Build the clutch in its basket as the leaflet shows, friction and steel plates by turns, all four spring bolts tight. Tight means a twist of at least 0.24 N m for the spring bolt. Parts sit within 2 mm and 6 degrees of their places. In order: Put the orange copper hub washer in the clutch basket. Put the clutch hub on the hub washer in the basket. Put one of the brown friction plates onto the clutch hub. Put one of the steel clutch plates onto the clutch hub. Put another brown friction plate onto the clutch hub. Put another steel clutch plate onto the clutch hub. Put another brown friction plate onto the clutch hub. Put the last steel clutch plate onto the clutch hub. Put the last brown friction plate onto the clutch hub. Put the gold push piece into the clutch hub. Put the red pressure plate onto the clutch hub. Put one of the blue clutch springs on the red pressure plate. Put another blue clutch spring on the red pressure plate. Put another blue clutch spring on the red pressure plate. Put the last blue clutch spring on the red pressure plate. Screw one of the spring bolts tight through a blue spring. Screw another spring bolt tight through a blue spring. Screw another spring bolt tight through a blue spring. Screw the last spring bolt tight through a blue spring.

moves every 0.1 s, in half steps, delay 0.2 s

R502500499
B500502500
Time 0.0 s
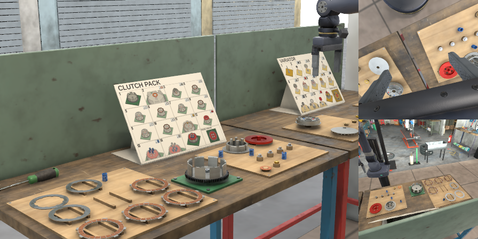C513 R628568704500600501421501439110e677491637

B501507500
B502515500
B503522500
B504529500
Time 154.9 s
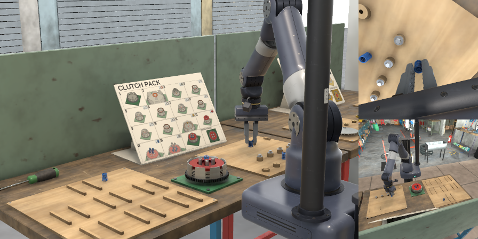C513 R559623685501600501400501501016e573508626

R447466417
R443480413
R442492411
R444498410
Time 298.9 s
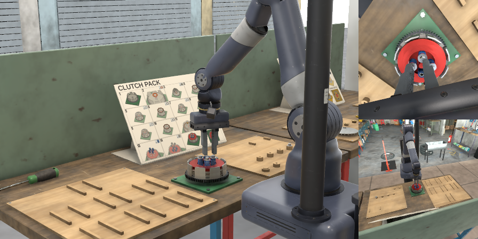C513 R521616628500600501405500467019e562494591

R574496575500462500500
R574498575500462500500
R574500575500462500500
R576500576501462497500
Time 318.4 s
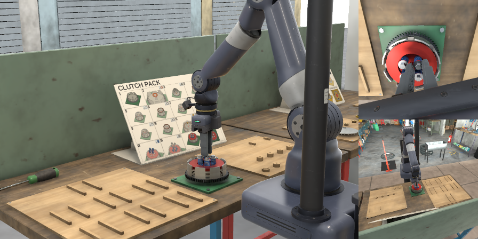C513 R518619635500600501549499587016e558497597

R501500502500454500500
R502500499500416500500
R502500499500396500500
R502498499500392500500
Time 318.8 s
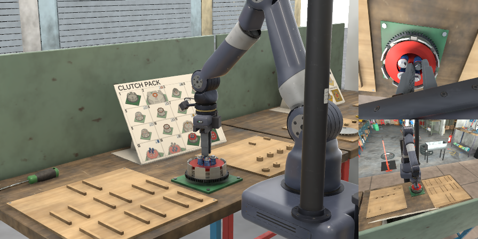C513 R518619635500600501528499596016e558497597

R502498499500392500500
R502500499500394500500
R502500499500392500500
R502498499498392501500
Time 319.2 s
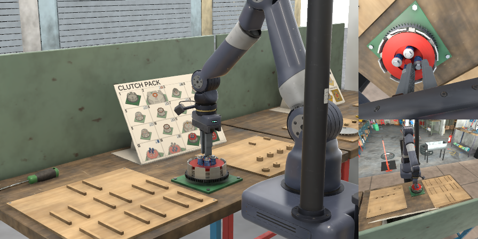C513 R518619635500600501450499587016e558497597

R503498501498394501500
R501500502500392500500
R500500500500394500500
R502498499500394500500
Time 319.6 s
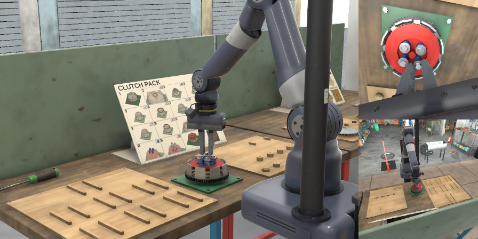C513 R518619635500600500403500524016e558497597

R502498499500392500500
R502500499500392500500
R502500499500392500500
R502500499500392500500
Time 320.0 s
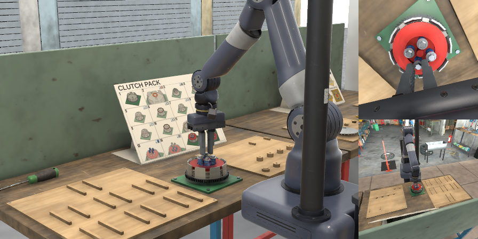C513 R518619635500600501415500447016e558497597

R500498500500394500500
R500498500500394500500
R503500501500392500500
R503500501500392500500
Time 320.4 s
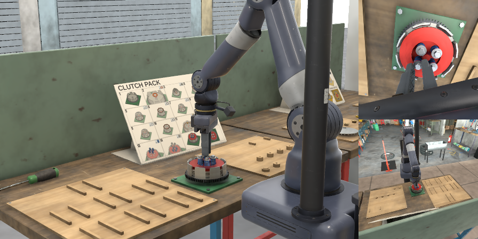C513 R517619635500600501479501402016e558497597

R502500499500392500500
R502498499500394500500
R502498499500394500500
R502498499500392500500
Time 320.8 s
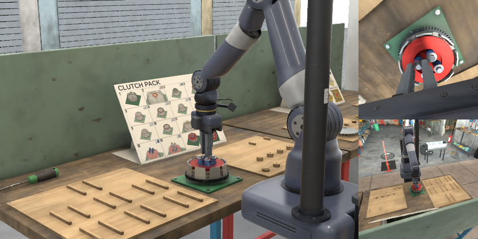C513 R518619635500600500557500418016e558497597

R500500500500392500500
R500500500501400502500
R503500501501438502500
R504498500500478500500
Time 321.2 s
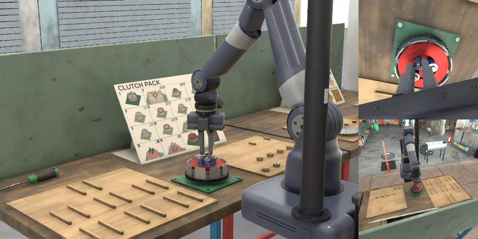C513 R517619635500600500599500483016e558497597

R502498499500496500500
R500498500500500500484
hold
hold
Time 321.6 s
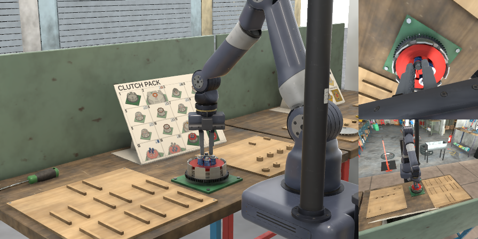C513 R518619635500600501600500502015e558497597

R502500499
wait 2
R502500499500544500500
R502500499500588500500
R502500499500606500500
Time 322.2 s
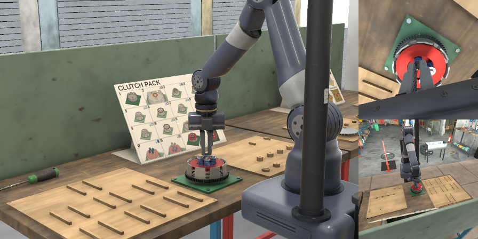C513 R518619635500600501600500501009e558496597

R502500499500608500500
R500500500500606500500
R500500500500608500500
R500500500500606500500
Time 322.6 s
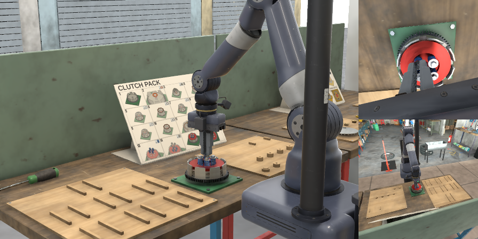C513 R518619635500600501576501435009e558496597

R500500500501606502500
R500500500501606502500
R500500500500606500500
R500500500500608500500
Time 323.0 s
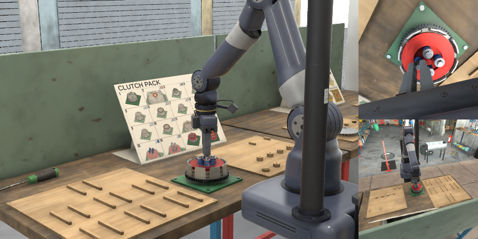C513 R518619635500600501506501400009e558497597

R502500499501608502500
R503500501501608502500
R501500502498608501500
R500500500498606501500
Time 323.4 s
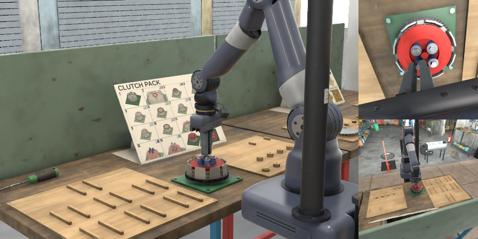C513 R518619635500600501433501426009e558496597

R500500500501606502500
R500500500503608501500
R503500501500608500500
R503500501500606500500
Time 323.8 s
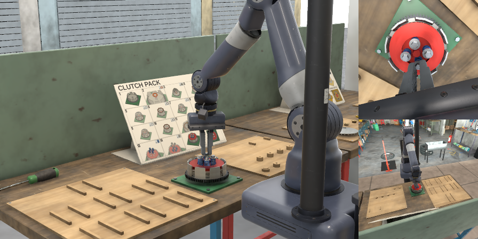C513 R518619635500600500400500497009e558497597

R503500501500606500500
R502500499500606500500
R502500499500606500500
R502500499500606500500
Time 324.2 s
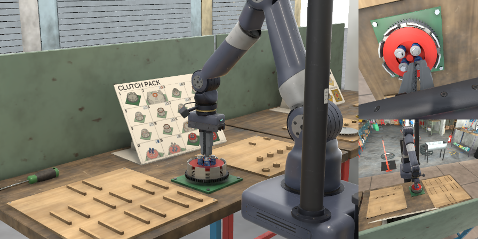C513 R518619635500600501428500570009e558497597

R502500499500608500500
R503500501500608500500
R502500499500600500500
R502500499500566500500
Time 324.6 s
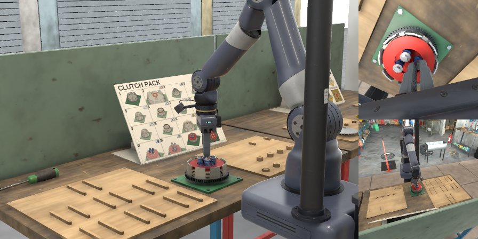C513 R518619635500600500501500600009e558497597

R502500499500526500510
R502500499500508500507
hold
hold
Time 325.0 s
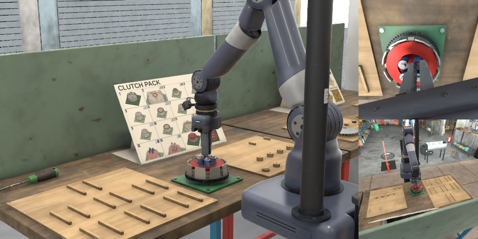C513 R518619635500600500549500587010e558497597

R501500502501492502500
R501498502501454502500
R502498499500414500500
R502498499500396500500
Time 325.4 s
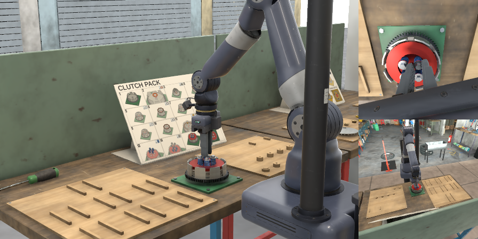C513 R518620635499600501544500590016e558497597

R502500499500394500500
R502500499500392500500
R502500499500394500500
R500498500500394500500
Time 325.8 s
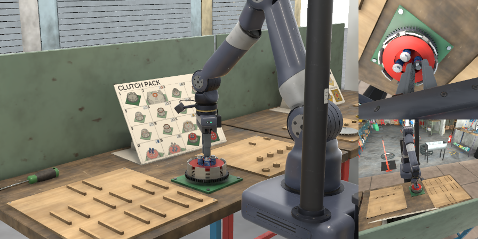C513 R518620635500600501479499598016e558497597

R501498502500392500500
R502500499500392500500
R502500499500392500500
R502500499500392500500
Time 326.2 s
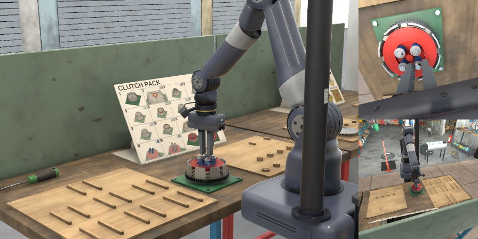C513 R517619635500600501415500553016e558497597

R503498501500394500500
R502498499500392500500
R502498499500392500500
R502500499500394500500
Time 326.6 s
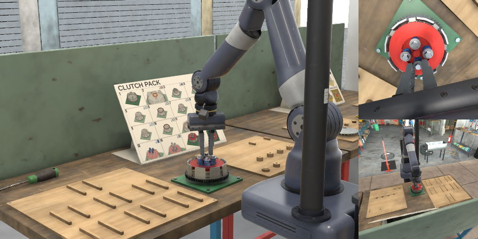C513 R518620635500600501403500475016e558497597

R503500501500394500500
R500500500500394500500
R500500500500392500500
R502498499500392500500
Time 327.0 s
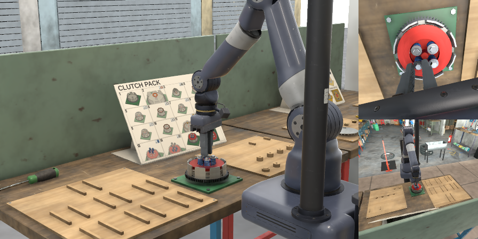C513 R518620635500600501451500413016e558497597

R503498501500392500500
R502500499500392500500
R502500499500394500500
R502498499500394500500
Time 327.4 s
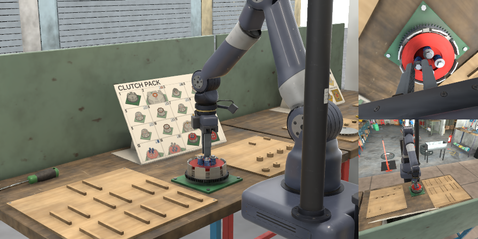C513 R518619635500600500529500404016e558497597

R502498499500392500500
R500500500501392502500
R500500500501400502500
R503498501500438500500
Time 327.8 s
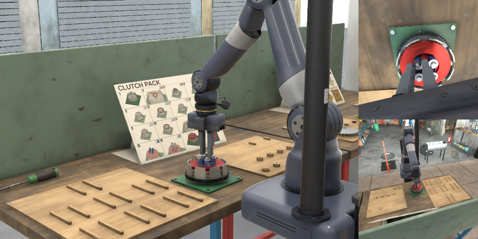C513 R518620635500600500593500464016e558497597

R503498501500476500500
hold
R502500499500500500484
hold
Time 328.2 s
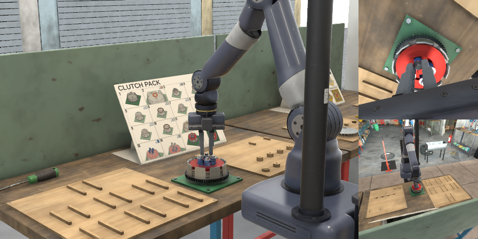C513 R518619635500600500600500501016e558497597

hold
hold
hold
hold
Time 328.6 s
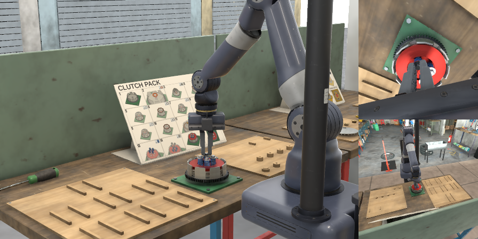C513 R518620635500600500600500501009e558497597

R502500499500546500500
R502500499500590500500
R502500499500604500500
R502500499500606500500
R500500500500608500500
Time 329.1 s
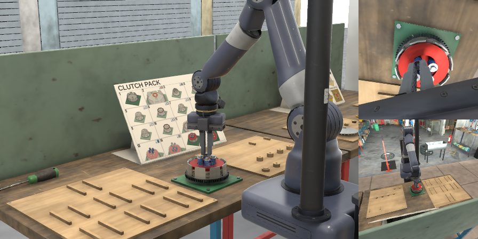C513 R518620635500600501592500460009e558497597

R500500500500608500500
R500500500500606500500
R500500500500608500500
R500500500501608502500
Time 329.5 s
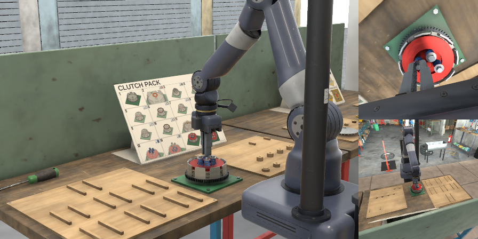C513 R518620635500600501526501403009e558497597

R500500500501606502500
R500500500500606500500
R500500500500606500500
R503500501501606502500
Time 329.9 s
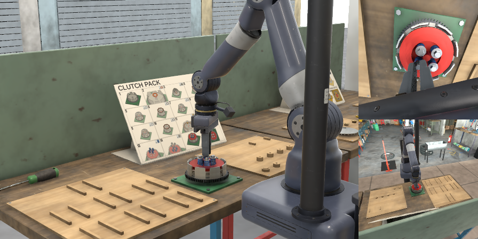C513 R518620635500600501457501410009e558497597

R503500501501608502500
R501500502500608500500
R500500500500606500500
R500500500501606502500
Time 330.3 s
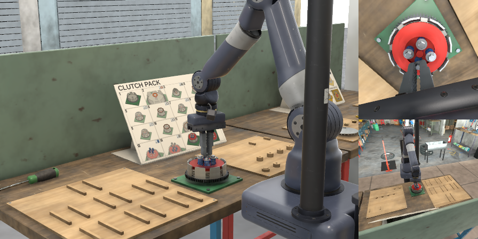C513 R518620635500600501405500468009e558497597

R503500501501608502500
R503500501500608500500
R503500501500606500500
R502500499500606500500
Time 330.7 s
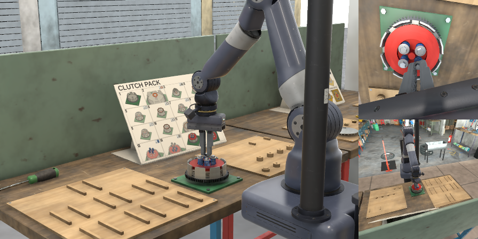C513 R518620635500600501411500546009e558497597

R502500499500606500500
R502500499500608500500
R503500501500606500500
R503500501500608500500
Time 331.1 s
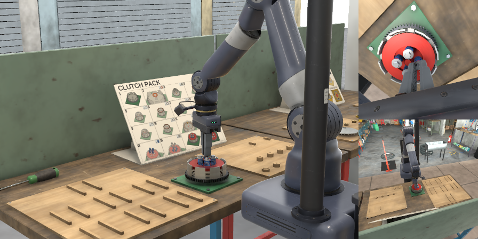C513 R518620635500600500481500598009e558497597

R502500499500600500500
R502500499502564499500
R502500499502528499510
R502500499500508500507
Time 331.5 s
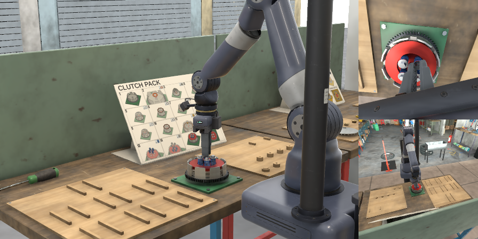C513 R518620635500600501546499589009e558497597

hold
hold
R501498502501492502500
R501498502501456502500
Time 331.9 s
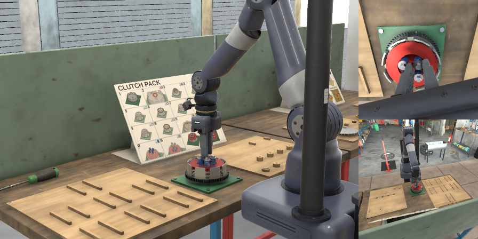C513 R518620635500600501550499587019e557497597

R502498499500416500500
R502500499500398500500
R502500499500392500500
R502500499500392500500
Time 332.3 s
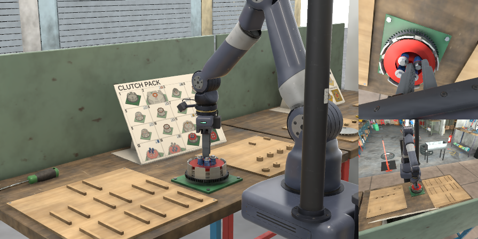C513 R518620635500600501510499600016e558497597

R502498499500394500500
R502498499500392500500
R502498499500392500500
R500500500500394500500
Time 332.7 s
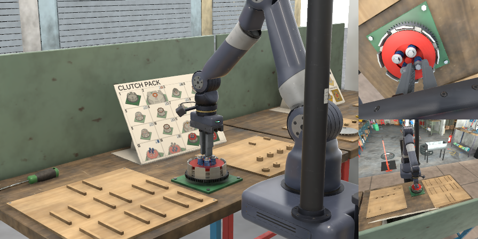C513 R518620635500600501427499569016e558497597

R500500500500392500500
R503500501500392500500
R503498501500392500500
R502498499500394500500
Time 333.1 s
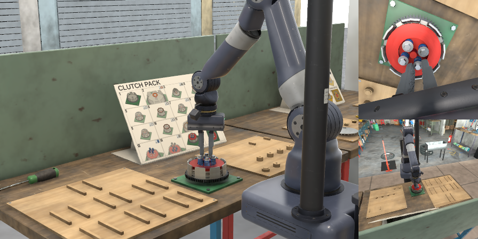C513 R517620635500600501400500505016e558497597

R502498499500394500500
R502500499500392500500
R500500500500392500500
R500500500500392500500
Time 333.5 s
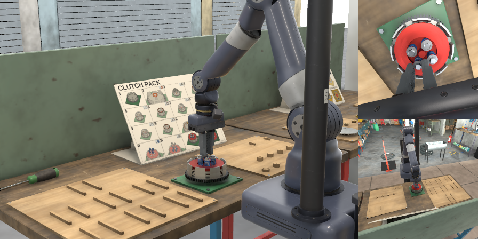C513 R518620635500600500434500425016e558497597

R502500499500392500500
R503498501500394500500
R503498501500392500500
R502500499500392500500
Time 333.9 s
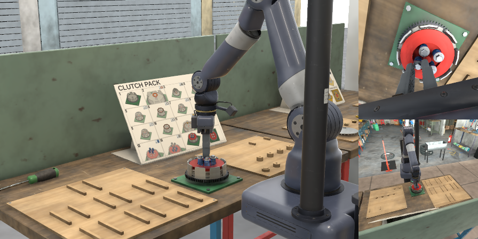C513 R518620635500600500498500400016e558497597

R502500499501394502500
R502500499501392502500
R502498499502392499500
R500498500502394499500
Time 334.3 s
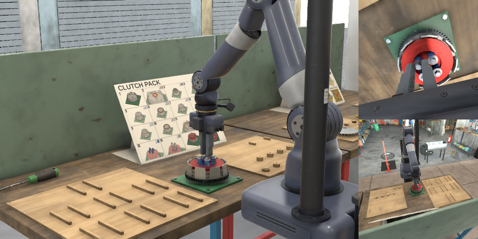C513 R518620635499600500578501437016e558497597

R500500500500400500500
R503504501500438500500
R503508501500478500500
R502506499
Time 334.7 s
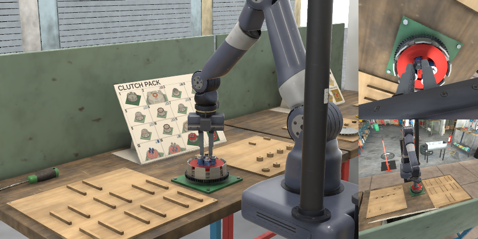C513 R517620635500600501600500497016e558497597

hold
R502506499500502500484
hold
hold
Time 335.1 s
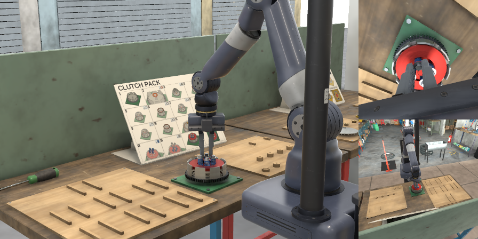C513 R518620635500600501600500501016e557497597

hold
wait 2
R502512499500516500500
R502516499500536500500
R502518499500566500500
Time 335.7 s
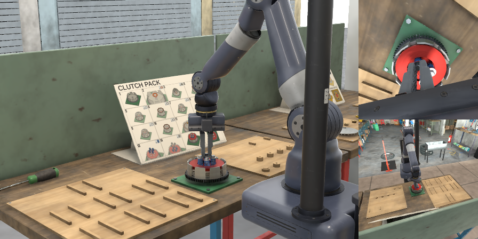C513 R518620635500600501600500496009e557497597

R502518499498592501500
R502518499498604501500
R502520499500608500500
R502520499500608500500
